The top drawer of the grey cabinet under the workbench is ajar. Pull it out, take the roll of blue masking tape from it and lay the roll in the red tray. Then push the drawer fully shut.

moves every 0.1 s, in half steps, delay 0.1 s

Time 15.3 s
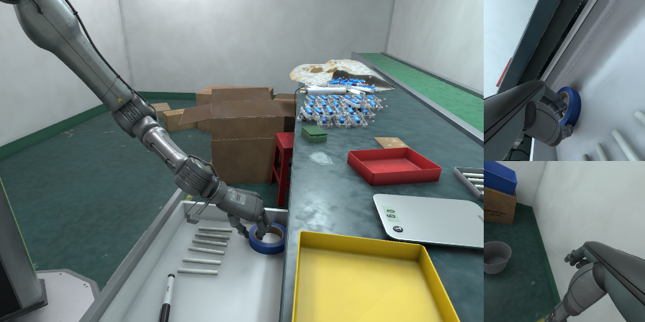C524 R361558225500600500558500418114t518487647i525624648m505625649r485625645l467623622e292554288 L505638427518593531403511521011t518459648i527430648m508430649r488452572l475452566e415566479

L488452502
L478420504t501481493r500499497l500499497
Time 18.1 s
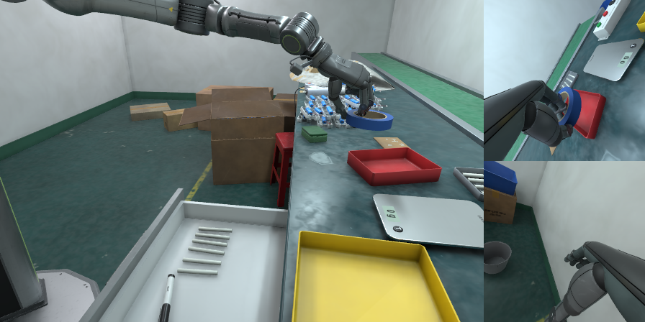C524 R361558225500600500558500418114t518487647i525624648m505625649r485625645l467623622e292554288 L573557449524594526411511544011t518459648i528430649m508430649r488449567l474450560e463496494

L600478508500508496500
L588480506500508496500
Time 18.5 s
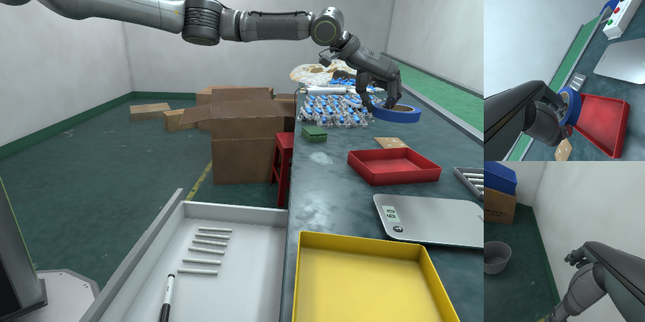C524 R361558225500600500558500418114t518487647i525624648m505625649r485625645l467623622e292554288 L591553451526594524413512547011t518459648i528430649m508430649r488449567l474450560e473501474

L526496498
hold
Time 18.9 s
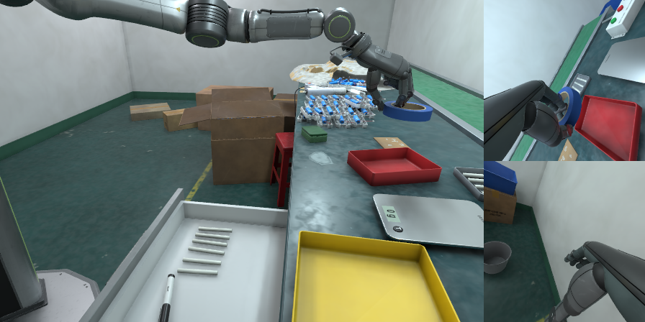C524 R361558225500600500558500418114t518487647i525624648m505625649r485625645l467623622e292554288 L595553451526593525413511549011t518459648i528430649m508430649r488449567l474450560e475501467

Lt501481494i499508498m498512495
L496496498
hold
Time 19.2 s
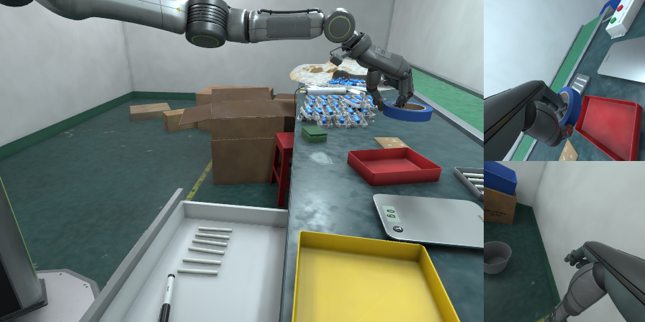C524 R361558225500600500558500418114t518487647i525624648m505625649r485625645l467623622e292554288 L595553451526593525413511549011t517459648i528430649m508430649r488449567l474450560e475501467

R498500500 L496498500
R498510500e506512500 L494508500e504514490
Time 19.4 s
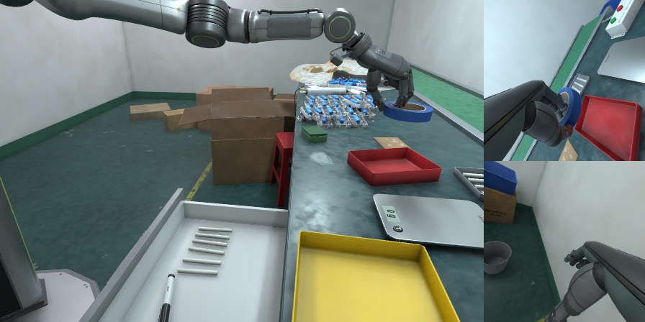C524 R361558225500600500558500418114t518487647i525624648m505625649r485625645l467623622e292554288 L595553451526593525414511549011t517460648i528430649m507431649r488449567l474450560e475501467

R498526500e506528500 L494524500e502530492
R498546500e504546502 L494544500e502548490
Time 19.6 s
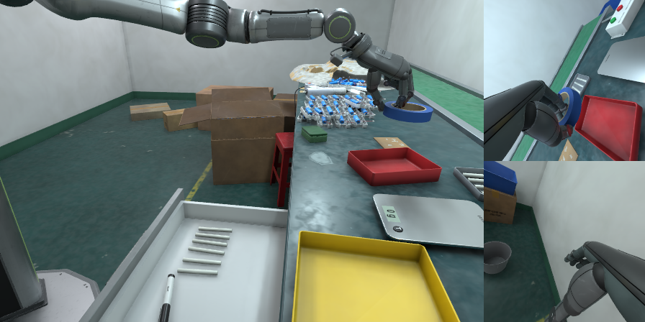C524 R361558225500600500558500418114t518487647i525624648m505625649r485625645l467623622e292554288 L595554451526593525414511549011t517460648i528430649m507431649r488449567l474450560e476501467

R498564500e502558506 L496560500e502560486
R498564500e502560504 L496562500e504562486
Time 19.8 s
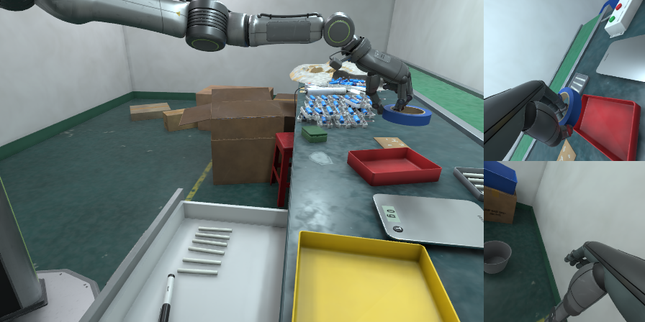C524 R361562225500600500558500418114t518487647i525624648m505625649r485625645l467623622e292557288 L594557451526593525414511549011t517460648i528430649m507431649r488449567l474450560e475504467

R496564502e502560504 L496560500e504562488
R496556502e504558502 L496554500e502560490
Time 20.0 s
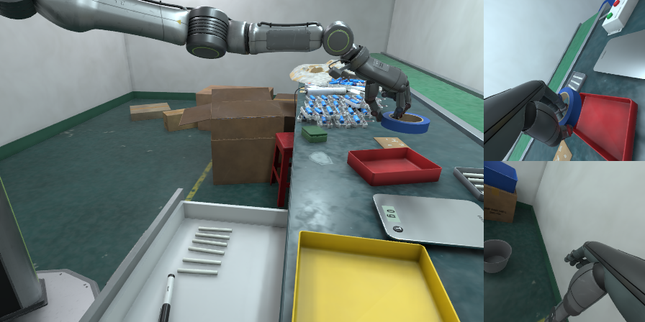C524 R361567225500600500558500418114t518487647i525624648m505625649r485625645l467623622e292562289 L595562451526593525414511549011t517460648i528430649m507431649r488449567l474450560e475509466

R496554502e504556500 L496550502e502558492
R498556500e504556500 L496552502e504560490
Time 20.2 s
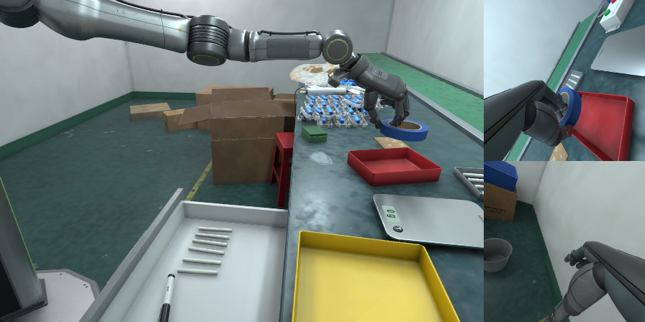C524 R361573225500600500558500418114t518487647i525624648m505625649r485625645l467623622e292569289 L595568451526593525414511549011t517460648i528430649m507431649r488449567l474450560e475516466

R498556500e504556500 L496552500e504560490
R498554500e504556498 L496552500e502558492
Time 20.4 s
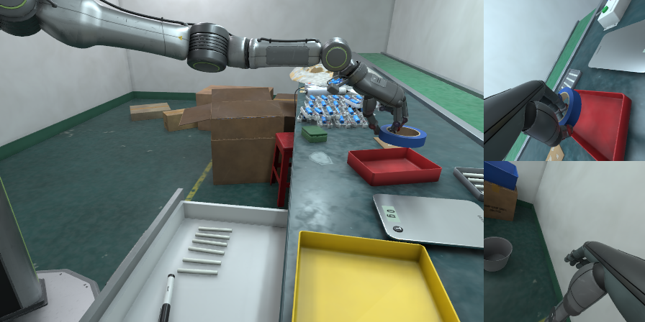C524 R361576225500600500558500418114t518487647i525624648m505625649r485625645l467623622e292571289 L595571451526593525414511549011t517460648i528430649m507431649r488449567l474450560e475518466

R498546500e506552496 L494544500e502556494
R498530500e506540494 L494528500e502542496
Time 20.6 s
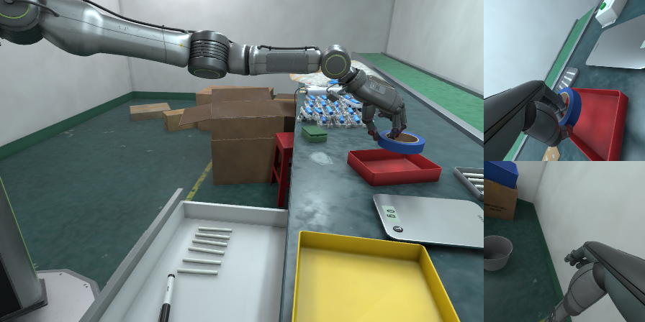C524 R361582225500600500558500418114t518487647i525624648m505625649r485625645l467623622e292578289 L595577451526593525414511549011t517460648i528430649m507431649r488449567l474450560e475525466

hold
L496500500
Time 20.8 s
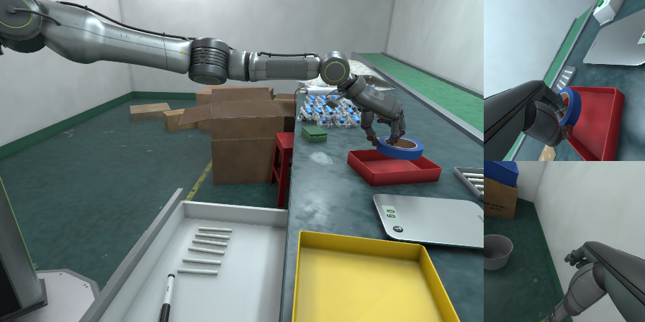C524 R361584225500600500558500418114t518487647i525624648m505625649r485625645l467623622e292579289 L595579451526593525413511549011t517460648i528430649m507431649r488449567l474450560e475526467

hold
hold
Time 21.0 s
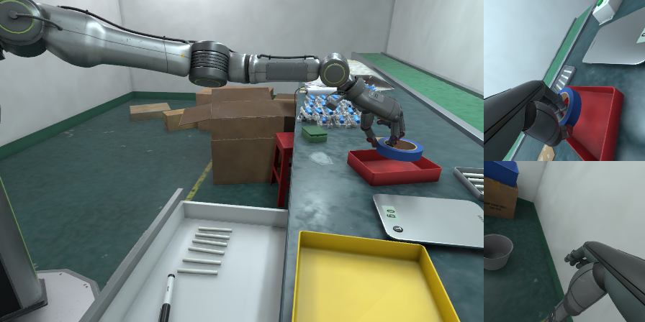C524 R361584225500600500558500418114t518487647i525624648m505625649r485625645l467623622e292580288 L595579451526593525414511549011t517460648i528430649m507431649r488449567l474450560e475527467

hold
L494512500498500498500
L492528498498502496500
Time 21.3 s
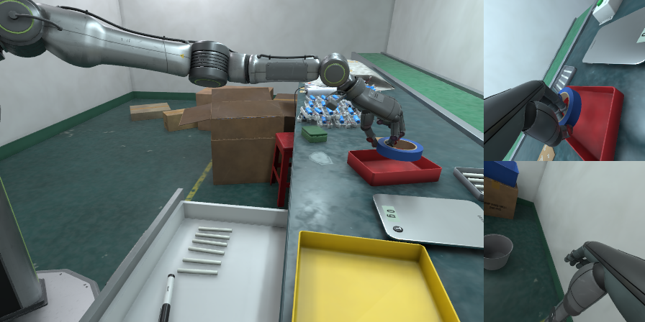C524 R361584225500600500558500418114t518487647i525624648m505625649r485625645l467623622e292580288 L595579451526593525414511549011t517460648i528430649m507431649r488449567l474450560e476527467

L492546498
L494554498
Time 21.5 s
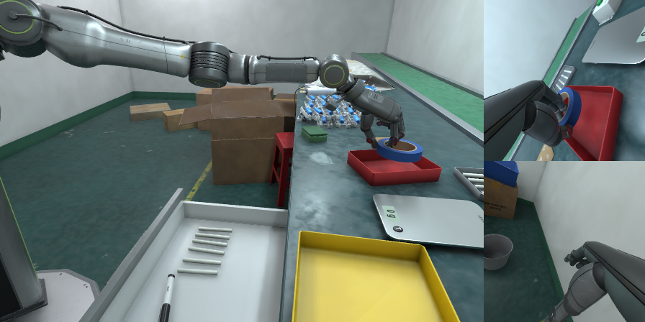C524 R361584225500600500558500418114t518487647i525624648m505625649r485625645l467623622e292580288 L594581451527593524414512549011t517460648i528430649m507431649r488449567l474450560e475528467

L496550500
L496542500500500498500
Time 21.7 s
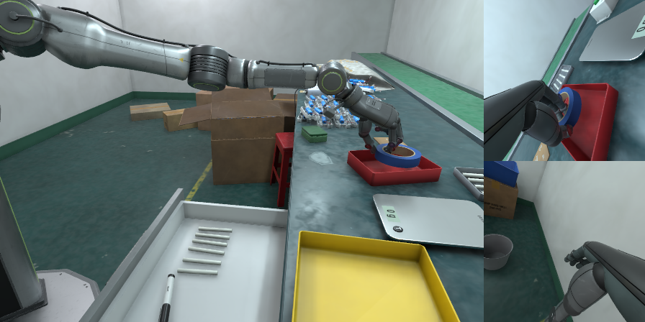C524 R361584225500600500558500418114t518487647i525624648m505625649r485625645l467623622e292580288 L594585451528593524414513550011t517460648i528430649m507431649r488449567l474450560e475531467

L494532500
L494522500
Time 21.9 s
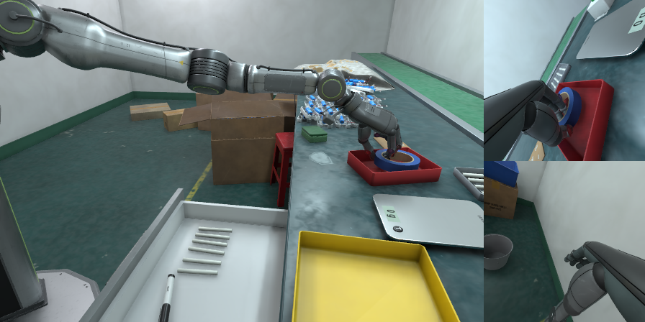C524 R361584225500600500558500418114t518487647i525624648m505625649r485625645l467623622e292580288 L594589451528593524414513550011t517460648i528430649m507431649r488449567l474450560e475532465

hold
L496504500
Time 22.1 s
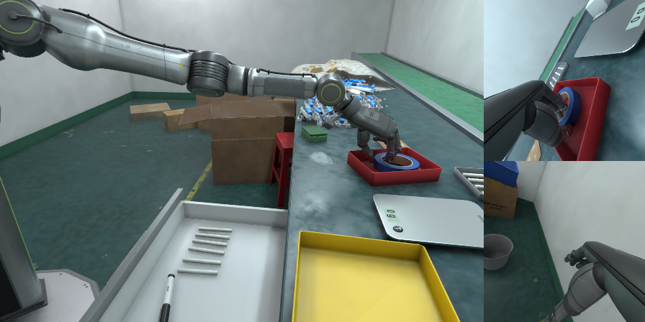C524 R361584225500600500558500418114t518487647i525624648m505625649r485625645l467623622e292580288 L594592451528593524414513550011t517460648i528430649m507431649r488449567l474450560e474534464

hold
hold
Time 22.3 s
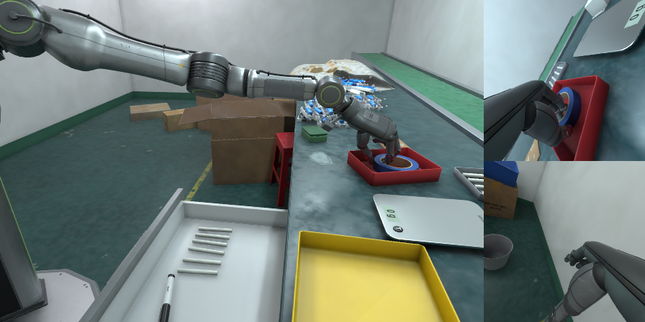C524 R361584225500600500558500418114t518487647i525624648m505625649r485625645l467623622e292580288 L594593451528593524414513550011t517460648i528430649m507431649r488449567l474450560e474534464

hold
hold
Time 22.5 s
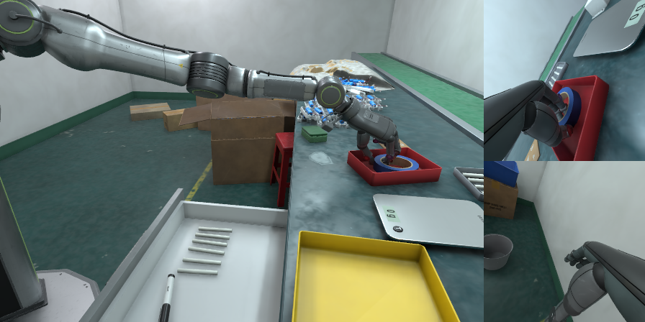C524 R361584225500600500558500418114t518487647i525624648m505625649r485625645l467623622e292580288 L594593451528593524414513550011t517460648i528430649m507431649r488449567l474450560e475534464

hold
L494494500
L492492500
hold
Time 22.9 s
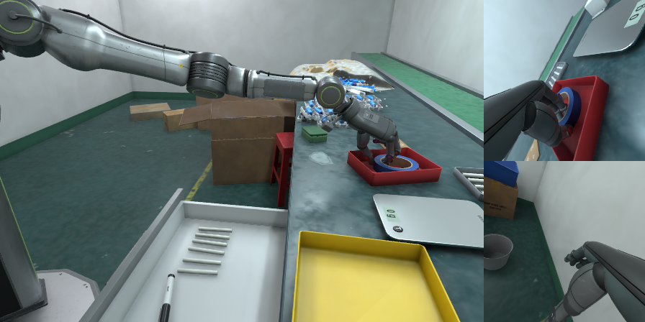C524 R361584225500600500558500418114t518487647i525624648m505625649r485625645l467623622e292580288 L594593451528593524414513550011t517460648i528430649m507431649r488449567l474450560e474534464

hold
hold
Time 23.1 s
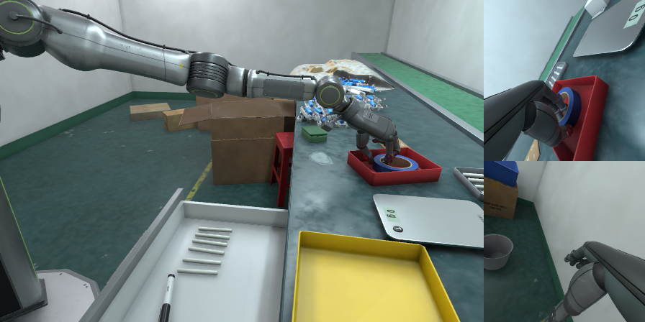C524 R361584225500600500558500418114t518487647i525624648m505625649r485625645l467623622e292580288 L594593451528593524414513550011t517460648i528430649m507431649r488449567l474450560e474534465

hold
L496498500t501486496i499506498m500509496
Lt500495499i500502499m500503499
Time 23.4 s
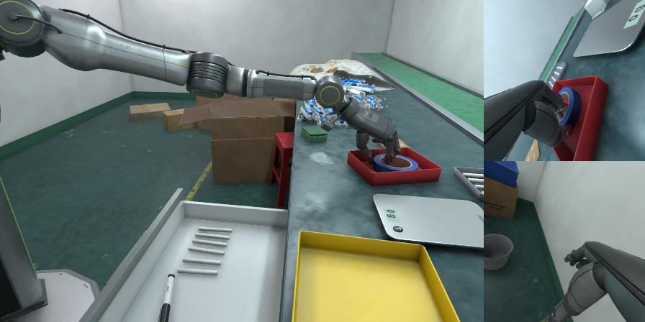C524 R361584225500600500558500418114t518487647i525624648m505625649r485625645l467623622e292580288 L594593451528593524414513550011t517460648i528430649m507431649r488449567l474450560e474534465

Lt500501500i500499500m500499500
L496498500
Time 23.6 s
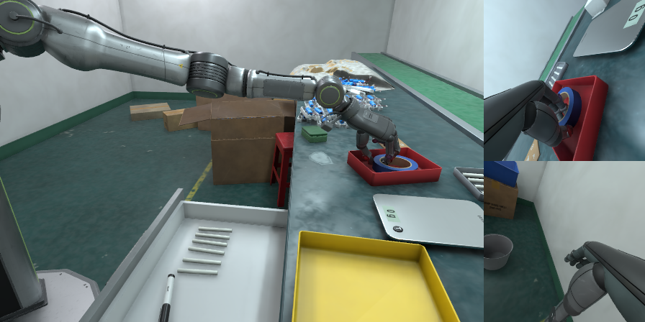C524 R361584225500600500558500418114t518487647i525624648m505625649r485625645l467623622e292580288 L594593451528593524414513550013t517461648i528430649m508430650r488449567l474450560e474534465

Li500499500m500499500
Lt500500499i500499500
Lt500502500i500497500m500497500
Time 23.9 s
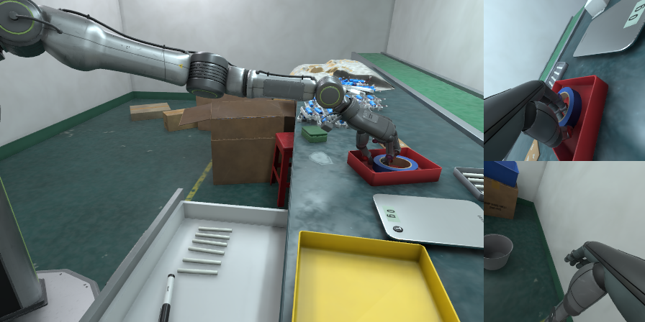C524 R361584225500600500558500418114t518487647i525624648m505625649r485625645l467623622e292580288 L594593451528593524414513550015t517462648i528429649m508429650r488449567l474450560e474534465

Lt501507500i500493500m499491499r500502503l501502502
Lt501508500m500492499r500501504l500501504
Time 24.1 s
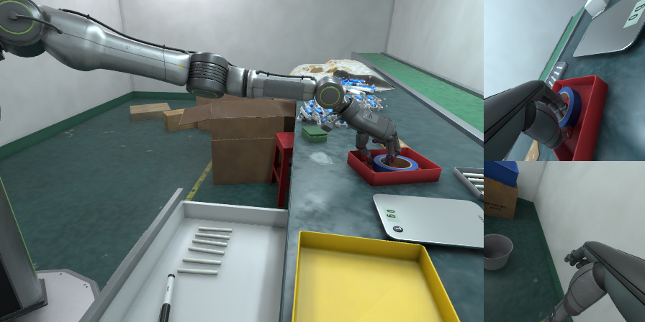C524 R361584225500600500558500418114t518487647i525624648m505625649r485625645l467623622e292580288 L594593451528593524414513550020t517464648i528426649m507426650r488450567l474451561e474534465

R496494502 L496490500t501508500m500495500r500504506l501502507
R496480502e502482500 L496478500t501505500m500499500r500501507e502482490
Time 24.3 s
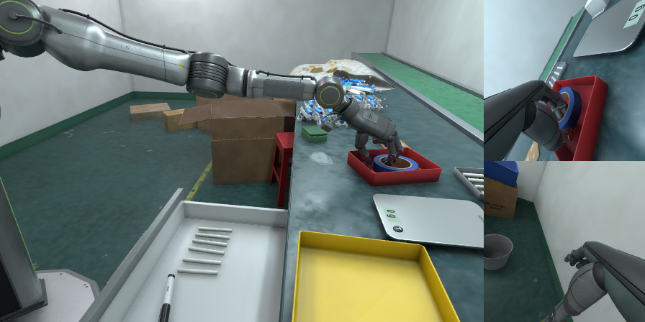C524 R361584225500600500558500418114t518487647i525624648m505625649r485625645l467623622e292580288 L594593451528593524414513550030t517469648i528422649m507421649r488451571l474452565e474534465

R498460500e504462500 L496458500t501503500l500500504e502464492
R498440500e504444498 L496438502t500498500m500501500r500499504l500500502e502446494
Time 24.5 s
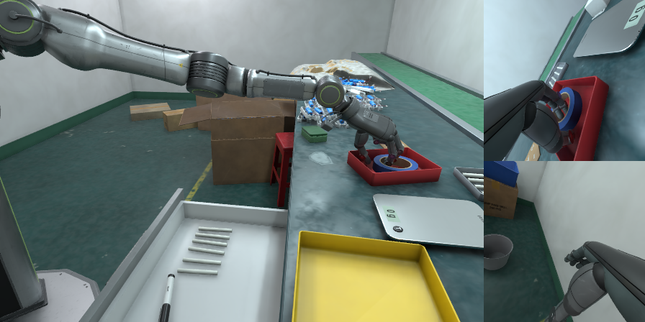C524 R361583225500600500558500418114t518487647i525624648m505625649r485625645l467623622e292580288 L594592451528593524414513550032t518471648i528422649m507421649r488452575l474453567e474534465

R496430500e506436496 L494426502t500496500l500500502e502438496
R496430500e504436496 L494426502r500500502e502438494
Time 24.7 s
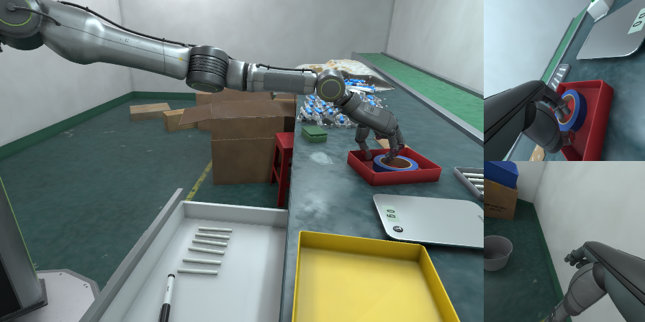C524 R361579225500600500558500418114t518487647i525624648m505625649r485625645l467623622e292576288 L594587451528593524414513550031t518470648i528422649m507421649r488452577l474452569e474530465

R498434500e504436498 L496432500e504440492
R498440500e504440500 L496438500l501501501e504442490
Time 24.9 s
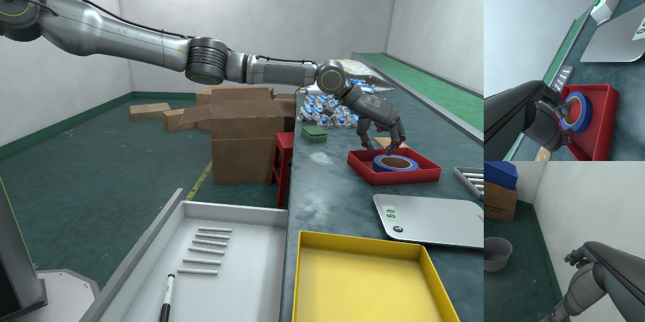C524 R361573225500600500558500418114t518487647i525624648m505625649r485625645l467623622e292571288 L594582451528593524414513550028t518468648i528422649m507421649r488452578l474453570e474525465

R498450500e504444506 L496448500e504446484
R498466502e502460508 L496464500e504460484
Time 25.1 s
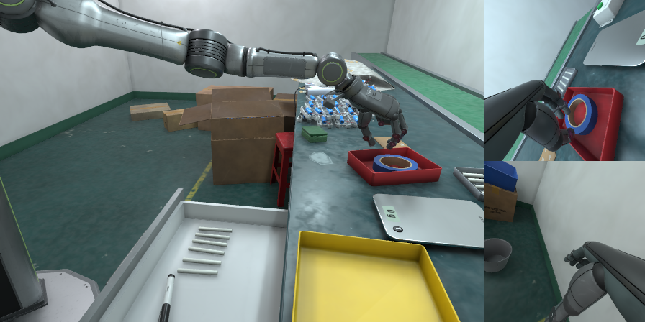C524 R361569225500600500558500418114t518487647i525624648m505625649r485625645l467623622e292567287 L594577451528593524414513550028t518467648i528422649m507421649r488452578l475453570e474521465

hold
hold
